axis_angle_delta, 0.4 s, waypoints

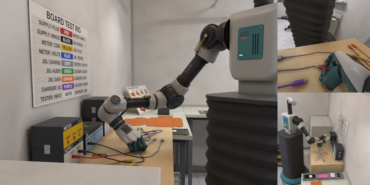R 255 -376 865, -43 -3 -90, -8 100 0, 0, tips 18 38 105, 18 59 106, 6 44 65, -10 40 58, -21 40 53. Base. Camera 823 428 1198, -57 -82 -8, -82 57 -1

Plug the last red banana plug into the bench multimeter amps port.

position: -0.1 -0.2 1.4; rotation: -0.32 0.19 -0.93 0.6; thumb: 0.1 0.7 -0.3; index: 0.2 -0.8 -0.2; middle: 0.0 0.1 -0.2; ring: -0.1 0.2 -0.2; little: 0.0 0.1 -0.2
base: 0.0 0.0 0.0
